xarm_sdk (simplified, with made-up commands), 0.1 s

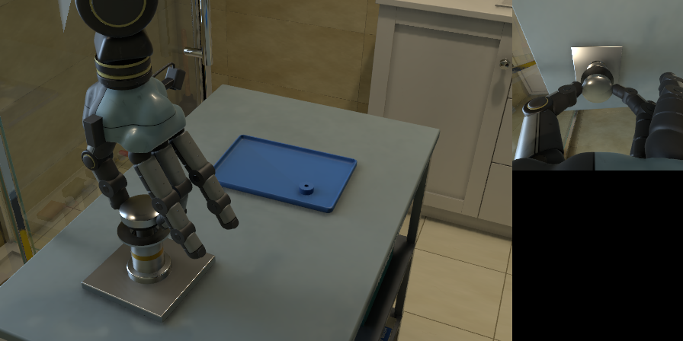R 752 263 973, 0 0 -100, -100 0 0, 49, tips 0 -38 175, 30 110 168, 0 35 178, -30 105 172. Camera 290 726 1462, 44 -70 -57, -85 -53 0
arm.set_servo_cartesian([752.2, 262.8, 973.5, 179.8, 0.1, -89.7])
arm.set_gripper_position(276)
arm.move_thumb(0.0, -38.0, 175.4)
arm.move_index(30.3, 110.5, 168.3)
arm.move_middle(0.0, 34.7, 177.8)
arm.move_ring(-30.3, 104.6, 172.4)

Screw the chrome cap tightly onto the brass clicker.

arm.set_servo_cartesian([752.4, 262.5, 973.6, 179.9, -0.1, -113.6])
arm.set_gripper_position(195)
arm.move_thumb(0.0, -20.1, 170.8)
arm.move_index(30.3, 103.5, 172.5)
arm.move_middle(0.0, 8.5, 170.0)
arm.move_ring(-30.3, 108.4, 169.2)
